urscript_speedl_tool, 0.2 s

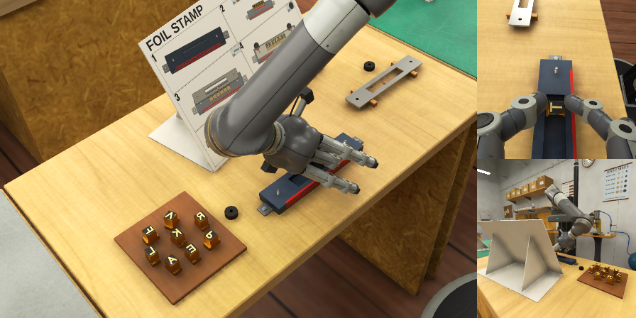R 112 827 805, 58 67 46, 64 -2 -77, 20, tips 0 -23 175, 30 100 175, 0 20 178, -30 95 176. Camera 882, -5 72 69, 100 7 0

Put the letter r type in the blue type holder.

speedl(in_tool([-0.002, -0.005, -0.070, 0.43, -0.11, -0.42]), a=5)
rq_move(216)
set_thumb([0.000, -0.005, 0.001])
set_index([0.000, 0.076, -0.048])
set_middle([0.000, 0.011, 0.000])
set_ring([0.000, 0.079, -0.043])
